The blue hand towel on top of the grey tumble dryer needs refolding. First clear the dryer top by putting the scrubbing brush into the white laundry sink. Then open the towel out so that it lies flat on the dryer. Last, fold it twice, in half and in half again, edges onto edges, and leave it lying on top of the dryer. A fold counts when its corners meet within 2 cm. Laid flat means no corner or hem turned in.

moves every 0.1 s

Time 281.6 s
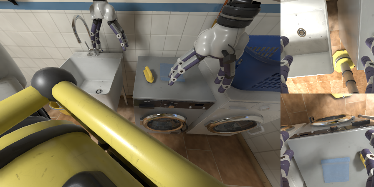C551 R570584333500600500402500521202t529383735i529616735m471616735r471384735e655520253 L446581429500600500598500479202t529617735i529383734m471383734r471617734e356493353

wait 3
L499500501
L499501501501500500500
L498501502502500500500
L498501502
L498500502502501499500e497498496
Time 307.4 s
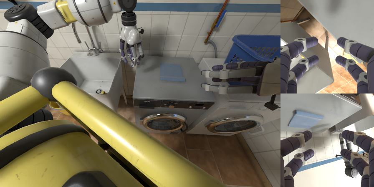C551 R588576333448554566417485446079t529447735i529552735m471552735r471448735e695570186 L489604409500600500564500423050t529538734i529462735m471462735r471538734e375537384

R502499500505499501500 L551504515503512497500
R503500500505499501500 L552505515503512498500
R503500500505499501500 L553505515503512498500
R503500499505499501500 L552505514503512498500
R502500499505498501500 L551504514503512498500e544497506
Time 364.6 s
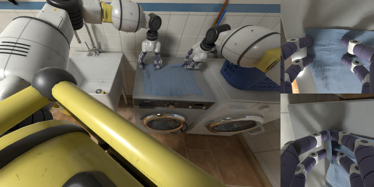C551 R615629436503589545494545411000t529492735i529513735m471512735r471489735e628551281 L523633436500600500600500494080t529548734i529442733m471444733r471558733e418527390

L496506500t500502500i500493500m500491500r500509500
L495506500t500494499i500513500m500509501r500489500
L495506500t500485497i500528497m500526498r500473497
L495507500t500476494i500540492m500538493r500460493
L496506500t500480495i500531493m500532493r500468493
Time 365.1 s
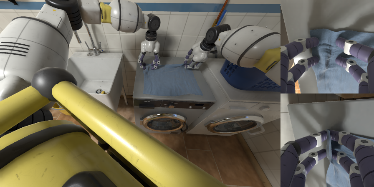C551 R615629436503589545494545411000t529492735i529513735m471512735r471489735e628551281 L522634436500600500600500494032t529530729i529472728m471470728r471530729e416527390

L496505500t500488499i500515498m500517498r500483498
L495504500t500519506i500479507m500480507r500520507
L495505500t500531507i500470508m500471508r500529508
L495507500t500535506i500473506m500474506
L495509500t500527503i500480504m500480504r500519503
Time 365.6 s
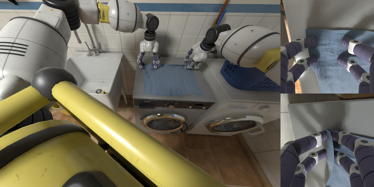C551 R615629436503589545494545411000t529492735i529513735m471512735r471489735e628551281 L520633436501600501600499494066t529550734i529459733m471459733r471543733e413527390

L495510500i500483503m500484503r500514502
L495509500i500483503m500483503r500513502
L495508500i500483502m500482502r500513502
L496508500t500507501m500481503
Lt500504501i500488502m500481503r500512502
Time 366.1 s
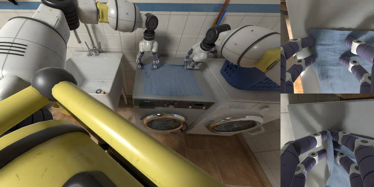C551 R615629436503589545494545411000t529492735i529513735m471512735r471489735e628551281 L519633436500600501600500494083t529558735i529450734m471452733r471549734e412527390

Lt500502501i500488502m500484503
Lt500501501m500484503
Lt500500501
R501500501 Lt500499500m500484503r500512502
R504500500 Lt500498500i500490502
R506499500 Lt500498500i500491502
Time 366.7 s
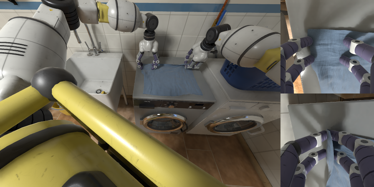C551 R616628436503589545494545411000t529492735i529513735m471512735r471489735e629551281 L519633436500600500600500494082t529554735i529447735m471449735r471549734e413527390

R507499501 Lt500498500i500493502m500487502
R505499501 Lt500498499i500494501
Lt500498499i500495501
Lt500497499r500512502
Li500496501
Li500497501m500488502
hold
Rt500519489i500470484m500470484r500529484 Li500498500m500488501r500513502
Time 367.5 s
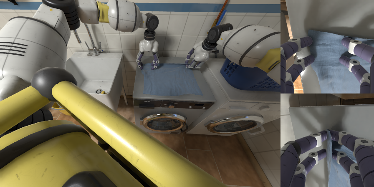C551 R618628436503589545494545411000t529492735i529513735m471512735r471489735e629551281 L519633436499600500600501494078t529550734i529447735m471449735r471549734e413527390

Rt500498496i500493494m500494494r500505494 L497509500i500499500m500488501
Rt500482499i500515499m500516499r500483499
Rt501475500i500522501m500522500r500477500 Li500499500
Rt501475501i500525502m500524501r500475502 Li500500501
Rt500488501i500512502m500512501r500488502 Lm500488502
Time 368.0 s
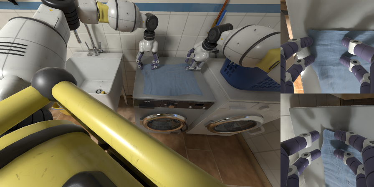C551 R618628436503589545494546411043t530465734i529534734m471534734r471466734e629551281 L518633436500600500600500494077t529550734i529448735m471450735r471550734e412527390

Rt500498500m500503500
Ri500499500r500501500 Li500501500
Rt500502500
Lr500511502
Li500502500
L498509499500500500500
Li500502501
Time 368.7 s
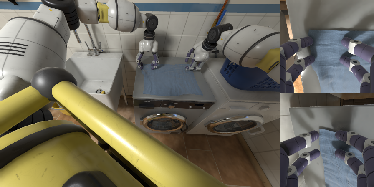C551 R618628436503589545494546411042t529466734i529534734m471534734r471466734e629551281 L518633436500600500600500494076t529550734i529449734m471450735r471551734e412527390

Li500502501
hold
Li500502500r500510502
Li500503500
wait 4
R500501501 Lr500509502
Lm500487501
hold
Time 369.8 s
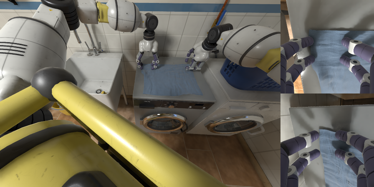C551 R618628436503589545494546411042t529466734i529534734m471534734r471466734e629551281 L518633436500600500600500494074t529550734i529450735m471450734r471551735e412527390

R500501501
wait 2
R500500503 L499506500
R500499507501500500500 L499502500m500487502r500508502
R500495509502500500500 L499494500
R500489509503500500500 L500485500i500501500m500490501
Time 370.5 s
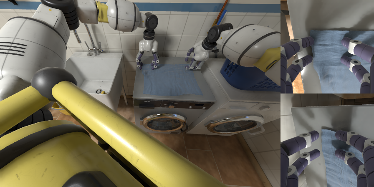C551 R618627438503589546494547412042t529466734i529534734m471534734r471466734e627552282 L518632436500600500600500494073t529550734i529452735m471440736r471556736e412526389

R500481506 L501479499i500499500m500507499r500499500
R500474501 L501477499m500511499r500494499
R500471497 L500479500i500498500m500510499r500493498
R501473496 L500481500r500494498
R500480497500500500500 L500485500r500497499
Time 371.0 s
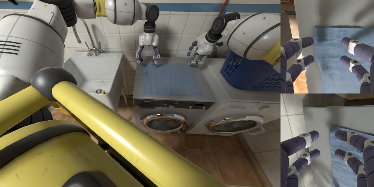C551 R618614439503588548494548413042t529466734i529534734m471534734r471466734e627545281 L518620436500600500600500494074t529550734i529450735m471449735r471551735e411522388

R499486499 L500491500e503493498
R499494499 L500496500m500501500
hold
hold
hold
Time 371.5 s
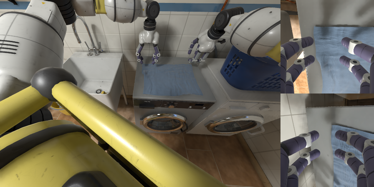C551 R618610438503587548494548413042t529466734i529534734m471534734r471466734e627543280 L518618436500600500600500494074t529550734i529450735m471450735r471550734e412521387

R499500496499500500500t500491500i500509500m500509500r500491500 L500500496500496500500t500508500i500491500m500492500r500508500
R498500489498500500500t500479500i500521500m500521500r500479500 L501499491500492500500t500520500i500479500m500480500r500520500
R496500479495500500500t500469500i500531500m500531500r500469500 L501498482500485500500t500525500i500474500m500474500r500526500
R495501470492500501500t500466500i500535500m500535500r500465500 L502498473500478500500
R492501462490500501500 L502498465500471500500t500509500
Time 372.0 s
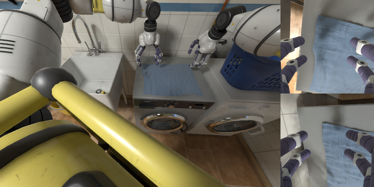C551 R616610428503591542494542409113t529430735i529569735m471569735r471431735e632541277 L519617427500600501597500522125t529575734i529425735m471425735r471575735e409518386

R491502456488500501500m500513500 L502497460499468500500e494484493
R491503453487499501500 L503496457498466500500e496481492
R491503453486499502500r500499500 L503497458498466500500e498482492
R491503453486500502500 L503497458498466500500e499483492
R491503453486500502500 L502497458498466500500e500483491
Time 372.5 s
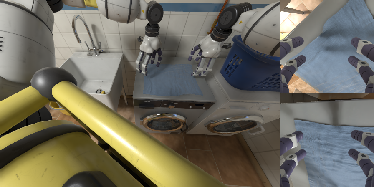C551 R611612402502597523493524403128t529423734i529577734m471576735r471423735e641535270 L520616404501600501563499577128t529577735i529423735m471423735r471577734e406508382

R491503453485499501500 L502497458498466500500e502482491
R491503453485499501500 L503497458498467500500e503484492
R491502459487500501500 L502497463498471500500e501496498
R493503467489500502500 L502498470498476500500e500503501
R495503477491500502500 L501499479497483500500
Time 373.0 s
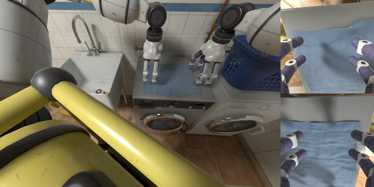C551 R606613380500600505493505400128t529423734i529577734m471576735r471423735e647532265 L521614384501600502512498599128t529577735i529423735m471423735r471577734e406501378

R498502485493500501500 L501499487497490500500
R499500493 L501499495
hold
R500501500
L500500500
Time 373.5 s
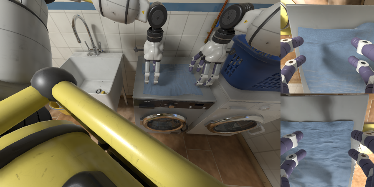C551 R606614377500600500493500400128t529423734i529577734m471576735r471423735e646532265 L521614382501600500506500600128t529577735i529423735m471423735r471577734e406501378

hold
hold
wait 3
R497500503t500488500i500512500m500512500r500488500 L503504502t500512500i500488500m500488500r500512500
R494501507t500487500i500513500m500514500r500487500 L506508506t500513500i500487500m500487500r500513500
R490504513 L511514511
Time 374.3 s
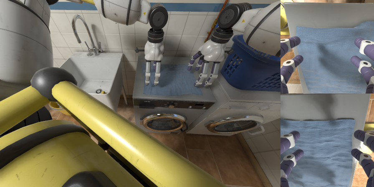C551 R604614379500600500493500400150t529412735i529587735m471587735r471413735e644533267 L523616384500600499507500600150t529588735i529413735m471413735r471587735e408502379

R487505517 L514518514500499501500
R486505519m500501500 L515521514
R486504519 L515519513
R485504519 L511516509
R487504518 L506514506502500499500
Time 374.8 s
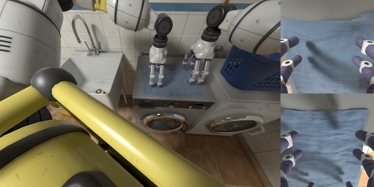C551 R596616389499600499493499400153t529410735i529589735m471590735r471411735e632536276 L530626390499600499506501600153t529589735i529411735m471411735r471589735e418507382

R488504516 L502512502
R489503514 L501510500
R490503513 L500509500
R490503513 L500509500e500501501
R492503511 L500508500
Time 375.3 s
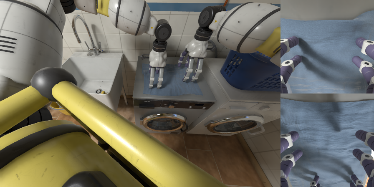C551 R591618396499600499493499400153t529410735i529589735m471590735r471411735e622539282 L531632391499600500506500600153t529589735i529411735m471411735r471589735e420509383

R493502509 L500506500
R496501505
hold
hold
R501500500500499500500
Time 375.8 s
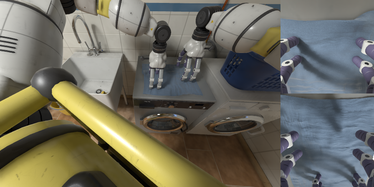C551 R589619398500600500493500400153t529410735i529589735m471590735r471411735e618539284 L531633391499600500506500600153t529589735i529410735m471411735r471589734e420509383

hold
hold
hold
L500502500
L500504500
L500505500
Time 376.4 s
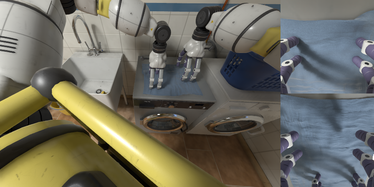C551 R589619398500600500494500400153t529410735i529589735m471590735r471411735e618540284 L531633391500600500506500600154t529589735i529410735m471410735r471590734e420510383

L499505500
L495505500
L490504500
L484504501500500500500
L481504501i500501500
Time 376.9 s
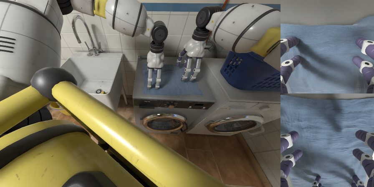C551 R589619398500600500494500400153t529410735i529589735m471590735r471411735e618539284 L526633391500600500506500600154t529589735i529409734m471410735r471590734e416510384

L479505501
L479505501r500500501
L478505501
L478505501i500502501r500499501
L478505501
